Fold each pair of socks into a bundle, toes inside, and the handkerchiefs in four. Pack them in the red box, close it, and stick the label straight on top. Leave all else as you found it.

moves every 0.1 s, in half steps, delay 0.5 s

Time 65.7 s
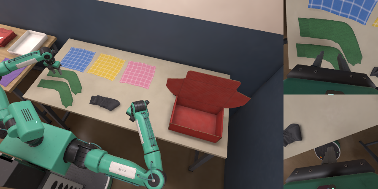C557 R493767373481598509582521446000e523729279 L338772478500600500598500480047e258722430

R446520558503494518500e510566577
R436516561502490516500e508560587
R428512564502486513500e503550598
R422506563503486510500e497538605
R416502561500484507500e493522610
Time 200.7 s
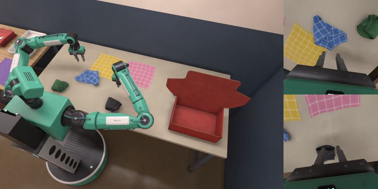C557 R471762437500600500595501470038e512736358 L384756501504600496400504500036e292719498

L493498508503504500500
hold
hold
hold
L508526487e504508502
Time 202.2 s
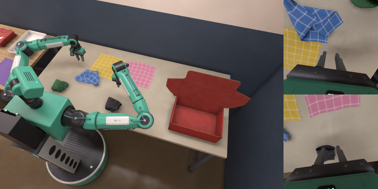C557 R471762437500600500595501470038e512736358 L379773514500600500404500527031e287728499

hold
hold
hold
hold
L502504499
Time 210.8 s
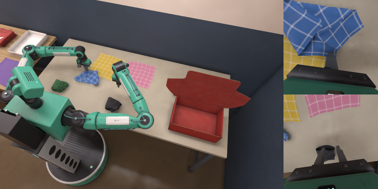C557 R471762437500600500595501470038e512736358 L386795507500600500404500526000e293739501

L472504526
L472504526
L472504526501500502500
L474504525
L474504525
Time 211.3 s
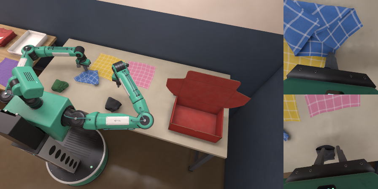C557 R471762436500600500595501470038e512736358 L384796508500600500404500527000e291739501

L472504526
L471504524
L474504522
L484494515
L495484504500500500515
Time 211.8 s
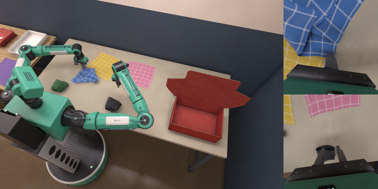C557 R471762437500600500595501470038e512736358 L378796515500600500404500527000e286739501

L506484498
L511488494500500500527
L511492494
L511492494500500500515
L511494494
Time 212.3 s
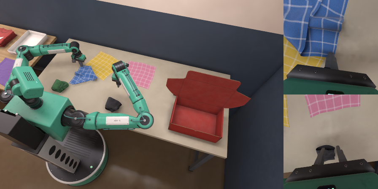C557 R471762437500600500595501470038e512736358 L372795521500600500404500526000e281740500

L509494496
L506494498
Le504490499
hold
hold
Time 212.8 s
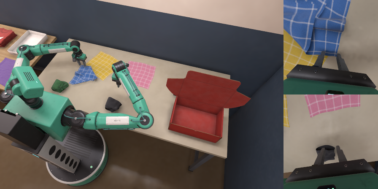C557 R471762437500600500595501470038e512736358 L375793520500600499404500527046e284739500

L495500496502484499500
L492500496502468499500
L492498496500462500500
L492498496500462500500
L494498495500462500500
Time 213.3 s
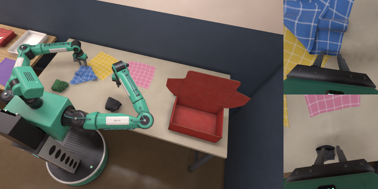C557 R471762437500600500595501470038e512737358 L377792519500600500404500527046e286737500

L494498495500462500500
L492498496500462500500
L492498496500462500500
L492498496501462502500e500496500
L493498498501462502500e500494500
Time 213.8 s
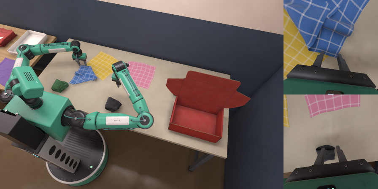C557 R471762437500600500595501470038e512737358 L375792519500600500400500501046e284737500

L493498498500462500500
L492498496500462500500
L492498496500462500500
L492498496500462500500e496492498
L492498496500462500500
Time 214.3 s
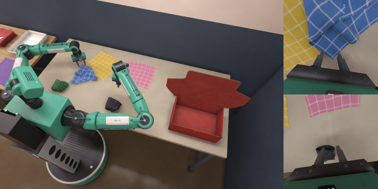C557 R471762437500600500595501470038e512736358 L374792518500600500406500465046e283737500

L492496496500464500500
L492496496500464500500
L492498496500462500500
L492498496500462500500
L492498496500462500500
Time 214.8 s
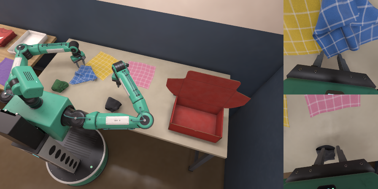C557 R471762437500600500595501470038e512736358 L372792517500600500425500434046e281736500

L492498496500462500500
L493498498500466500500
L496498498500478500500
hold
hold
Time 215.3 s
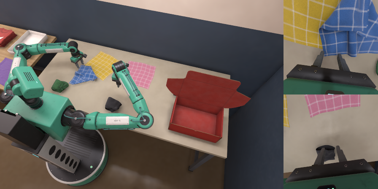C557 R471762437500600500595501470038e512737358 L371791517500600500453500412046e280735500

L497506500e503498500
L496514498
L498514497
L499514498
L499514498
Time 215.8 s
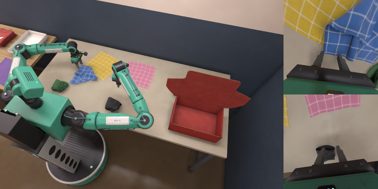C557 R471762437500600500595501470038e512737358 L370791516500600500475500403046e279735500

L497512500
L497506500
hold
hold
hold
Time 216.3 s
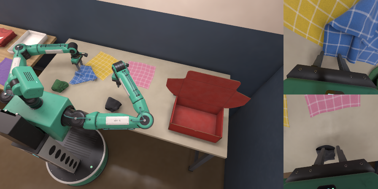C557 R471762437500600500595501470038e512736358 L370794516500600500475500403046e279736500

L496504498498500501495
L496504495
L495506494500500500493
L497506492
L496506491498500501494
L496506491
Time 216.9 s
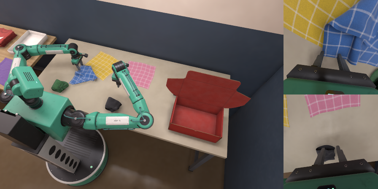C557 R471762437500600500595501470038e512736358 L370796516500600500475500403046e279737500

L496506491498500501494
L496506491
L494506492498500501495
L494506492
L496506491500500500494
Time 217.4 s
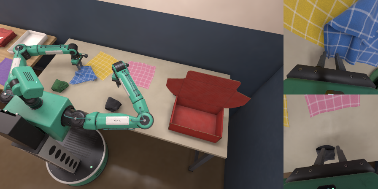C557 R471762437500600500595501470038e512736358 L370796515500600501475501403030e278737500

L496506491
L496506491498500501496
L496506491
L496506491498500501495
L494506489500500500495
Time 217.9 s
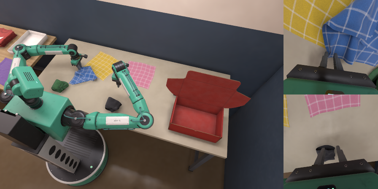C557 R471762437500600500595501470038e512736358 L369796514500600501475501403014e278737500

hold
L495506494
hold
hold
hold
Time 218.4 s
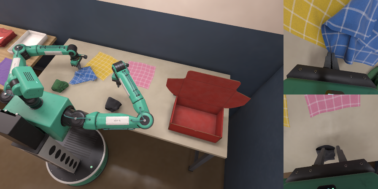C557 R471762437500600500595501470038e512736358 L369796512500600500475500403002e277737499

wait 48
R458498511
R421500524e496472565
R404502529e493466578
R408504527e488470581
R409506526e487474582
R410506527500500500503e484474585
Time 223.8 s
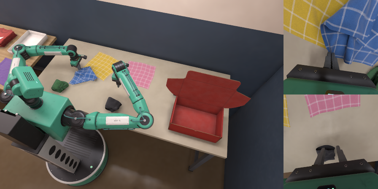C557 R471762437500600500595501470038e512736358 L369796511500600501476501403002e277737499

R412508526e478476587
R412510526e474476585
R414510525
R415510524
R416512525
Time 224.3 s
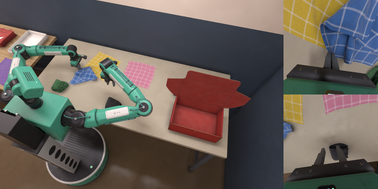C557 R448763444500600500595500470038e510729378 L369796511500600501475501403002e277737499

R418514524
R418516524
R421516524
R422516523e447490570
R422518523e445490566
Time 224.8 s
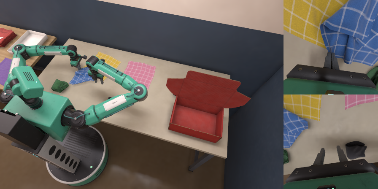C557 R425766451501600500595500470041e502722401 L369796511500600501475501403002e277737499

R424518522
R424518522
R426520521501502502500
R427524522501504502500
R430530523500504500500
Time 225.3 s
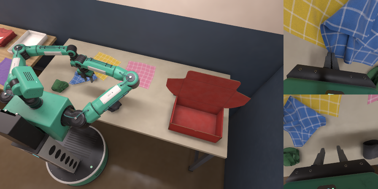C557 R403771458501600500595500470041e488719422 L369796511500600501475501403002e277737499

R431534522
R434536522501502502500e440514543
R435538524501504502500e442516539
R437542522501504502500e440520537
R440540520501504502500
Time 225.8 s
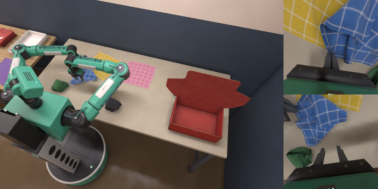C557 R383777464500600500595500469041e472719439 L369796511500600501475501403002e277737499

R464524512
hold
hold
hold
hold
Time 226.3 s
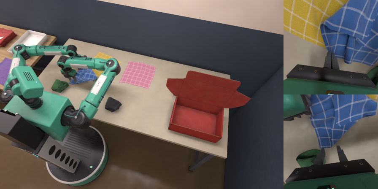C557 R365787471500600500594500466041e455723451 L369796511500600501475501403002e277737499

hold
hold
R503500498
hold
R502498499
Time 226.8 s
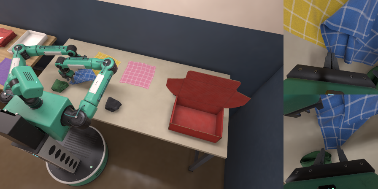C557 R360791473500600501594500465041e450725453 L369796511500600501475501403002e277737499

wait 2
R504512499498502497500
R509524498498504494500
R508526497
R503520498
R502514499
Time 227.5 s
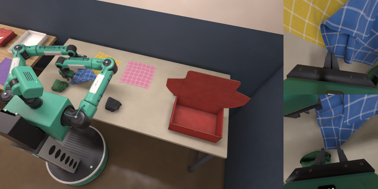C557 R361790473500600501594500465041e451725453 L369796511500600501475501403002e277737499

R500510497
R500506497
hold
hold
R502504499
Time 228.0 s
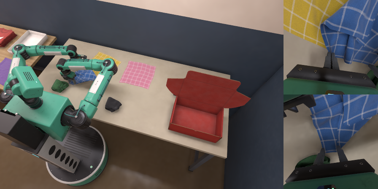C557 R362796473503600500593497463041e450727454 L369796511500600501475501403002e277737499

R502506499499500498496
R503506498
R505506496499500498494
R506506495
R508506494499500498494
R509506496
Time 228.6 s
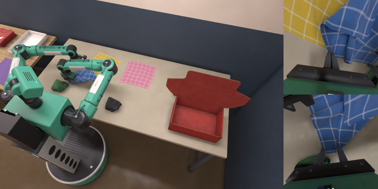C557 R362797473502600500593498463039e450728454 L369796511500600501475501403002e277737499

R509506496499500498494
hold
R506506495500500500495
R508506494
R508506494499500498495
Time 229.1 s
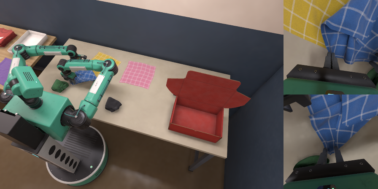C557 R363797472502600500593498463025e451728454 L369796511500600501475501403002e277737499

R508506494
R508508497499500498495
R508508497
R508508497
R506508495
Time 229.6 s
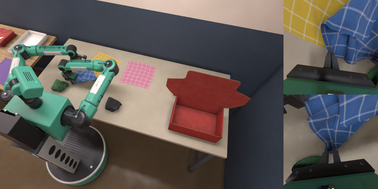C557 R364797472502600500593498463008e453728453 L369796511500600501475501403002e277737499

hold
hold
hold
hold
hold
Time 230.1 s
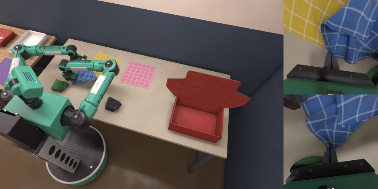C557 R366797471502600499593498463002e454728453 L369796511500600501475501403002e277737499

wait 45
R505492496500498500500 L503492498498502501500
R505478494501494502500 L506476498498504501500
R505464494501492502500 L512462499500506500500
R504460492500494503500 L513454498500506500500e514476499
R504458492500494503500 L513454498500504500500e517476500
R504458492501494502500 L514454499501504502500e517478500
R504456492 L518448501e522476499
R506456491 L522444499e526474498
R509454488 L526438501e528472497
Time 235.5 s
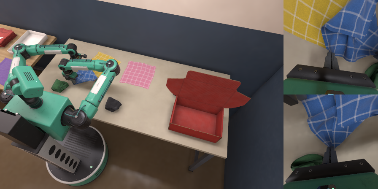C557 R367793471502600500594498466002e455726451 L370791511500600500473500404002e278735499

R509452486 L527436502e530472497
R508450487 L527434502e532472496
R508450487 L524434502e531470494
R504448489 L520434500e527470492
R504448492 L516432498e524470492
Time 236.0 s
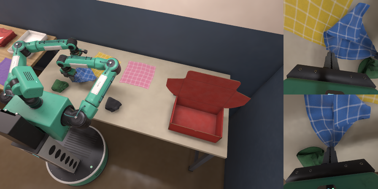C557 R368781469500600500595500470002e458720449 L374778512500600500470500405002e283728499

R501444494 L513430498e520470490
R500438497 L509430498e520470490
R500432497 L506428498e519468488
R500428497 L506422498e519462486
R499428496 L506422495e519448478
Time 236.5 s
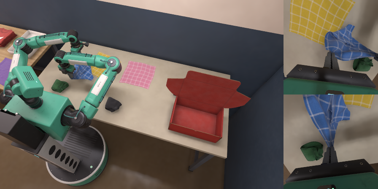C557 R370768466500600500595500470002e460713445 L381761512499600500470500405002e291719497

R499430496 L505426496e518446474
R498436497 L505432496e519458478
R499446498500498500500 L503444498e516464481
R500460500 L502460499e511468482
R501474502500498500500 L498474504502498499500e505478486
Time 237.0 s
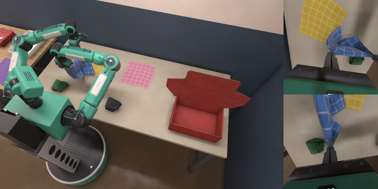C557 R370751466500600500595500470002e459705442 L383741512500600500470500405002e296709494

R503488518499486496500e488496504 L481486524501486494500e486496498
R506496535498472491500e479490506 L462494549497472490500e465508506
R506500548498466487500e474484505 L450500560498466487500
R507500552498466487500e471478502 L450500557499466488500
R508500551500466487500e470476500 L452498553499466488500
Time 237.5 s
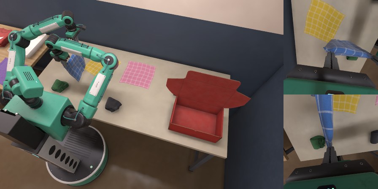C557 R370735465500600500595500470002e457698439 L384725512500600500470500405002e299696488

R511498552502464489500e469476498 L454498552500464487500
R510498553502464489500e470480500 L453498550503464488500
R509500556503466488500e470492507 L452498549503466488500
R509500558506466488500e468488504 L452498546503466488500
R508500561504466489500e468490504 L455498544504466489500
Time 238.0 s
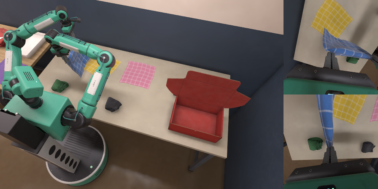C557 R372734475509600499599491493002e451694440 L375723524508600499493500400002e290697488

R510498563504466489500e470500510 L456496541504466489500
R510498563507466490500e475510516 L456496541504466489500
R509498566507464490500e478514517 L457498540507464490500e466520501
R508498567509464488500 L459498538507464490500e466520501
R506500568510466490500 L459500536507466490500
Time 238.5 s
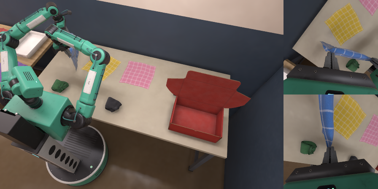C557 R374734491519598505595480525002e443689440 L362723538519598505526500403002e277700489

R506500571508466491500 L460498533508466491500
R504500572510464493500 L461496532510466493500
R502498573511464492500 L461496532510466493500
R501498574512466493500e476518515 L464498529510466493500
R499498576512466493500e480528520 L466498528510466493500e480500490
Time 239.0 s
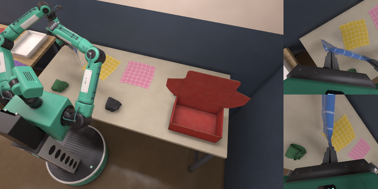C557 R376733509526595517579469553002e435690443 L350723550526595517556500417002e266703488

R498498577512464493500 L466496528512466493500e483496490
R496500578514464495500 L468496527512466493500
R494500579513466498500 L471498524511464494500
R494500575513468498500 L474498522510466497500
R496498545509480498500 L487498512509480498500
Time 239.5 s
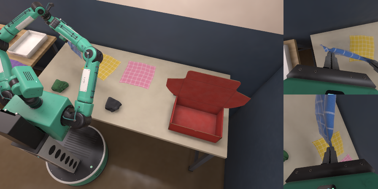C557 R377733530526591533556458572002e430695447 L339723560525591533579500439002e258705485

R500498513 L497498502
L500496497500500500500
R502498496503500500500
hold
hold
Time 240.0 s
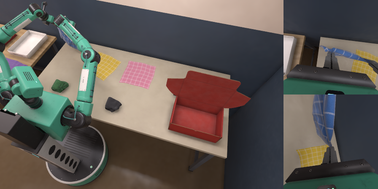C557 R376734551517586549528448581002e424703453 L330723567517585549595500468002e253704483

hold
hold
R501496494 L504496495
hold
L504498495
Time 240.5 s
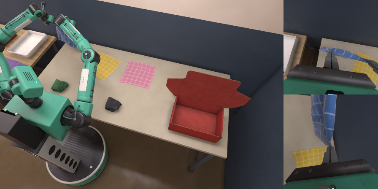C557 R376734553516585551525447581002e424703453 L329723568516585551595500470002e253704483

R502498496 L502498496
hold
hold
hold
hold
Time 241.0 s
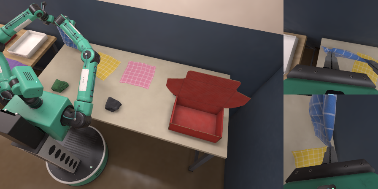C557 R376733553516585551526447581002e424703453 L330723568516585551595500470002e253704483

hold
hold
hold
hold
hold
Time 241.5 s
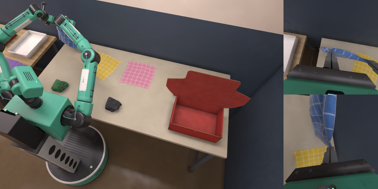C557 R376733553516585551526447581002e424703453 L330723568516585551595500470002e253704483

hold
R498518491498500501500 L498516491498500501500
R494536485496500501500e505512506 L494536485496500501500
R492546483496500501500e508514507 L491546482496500501500
R492544479496500501500e509516506 L490544480496500501500
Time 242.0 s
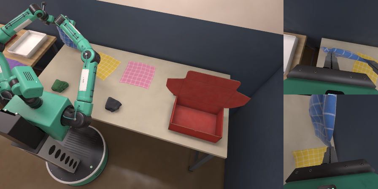C557 R376733553516585551526447581002e424703453 L330723568516585551595500470002e253704483

R492542473492500503500e511518504 L492542473492500503500
R493540468491500504500 L493540468491500504500
R491542462490500503500 L491540462491500504500
R489544456490498503500 L488542457490500503500e481512494
R487542452490500503500 L485542454490500503500e478510491
